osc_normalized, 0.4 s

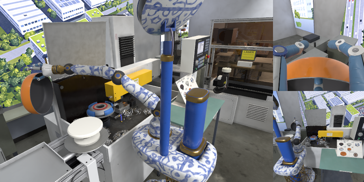R 784 426 688, 75 66 0, 58 -65 -50, 47, tips 0 -32 146, 28 16 146, -27 16 146. Base. Camera -413 800 947, 59 -71 -38, -78 -63 -4

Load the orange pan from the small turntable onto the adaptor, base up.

[0.000, 0.000, 0.000, 0.000, 0.000, 0.000, 0.54, 0.000, 0.000, 0.000, 0.000, 0.000, 0.000, 0.001, 0.007, 0.000, 0.103, -0.018, 0.000]
